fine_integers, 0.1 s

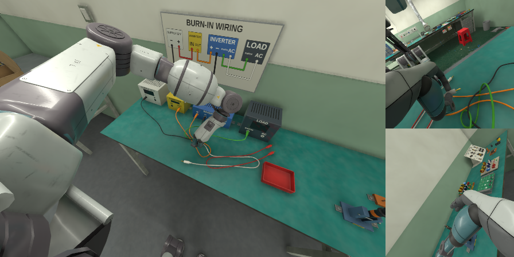R 361 -540 302, 87 45 -19, 43 -90 -13, 119, tips 21 -14 152, 30 130 154, 6 130 155. L 531 157 69, 3 13 -99, 97 -22 0, 0, tips 25 -45 133, 28 -71 136, 9 -56 78. Base. Head 26 51. Camera 191 33 622, 57 28 -77, 44 -90 0
36126,-54039,30214,-21395,-3694,-17101,11900,2128,-1361,15190,2994,12958,15361,574,13024,15452,53055,15663,6887,-23875,-18998,-1571,0,2493,-4548,13290,2797,-7092,13598,900,-5555,7828,0,0,0,4527,8857

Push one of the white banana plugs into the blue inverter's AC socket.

36130,-54011,30196,-21387,-3699,-17103,11900,2124,-1353,15192,2996,12955,15362,572,13023,15453,54484,14669,7127,-25447,-16866,-1844,0,2719,-6470,12154,3111,-5043,12272,900,-5557,7818,6,-8,-2,4519,8855
